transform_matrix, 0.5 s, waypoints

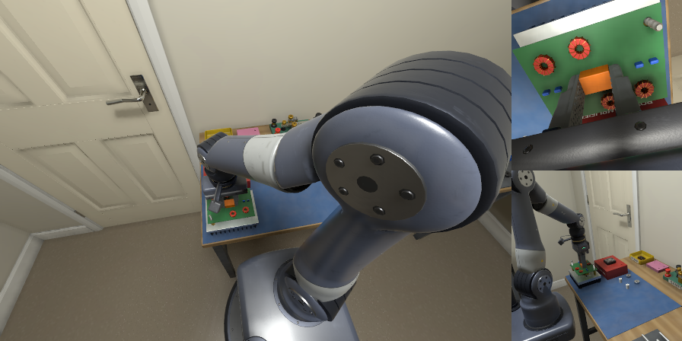R 309 172 87, 0 -1 -100, -1 100 -1, 29. Base. Camera 14 141 624, 60 -10 -80, -17 -99 0
matrix: -1.000 -0.014 0.002 0.309 -0.014 1.000 -0.006 0.172 -0.002 -0.006 -1.000 0.087; gripper: 0.029
base: 0.000 0.000 0.000

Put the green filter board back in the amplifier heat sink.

matrix: -1.000 -0.014 0.003 0.309 -0.014 1.000 -0.005 0.171 -0.002 -0.005 -1.000 0.084; gripper: 0.021
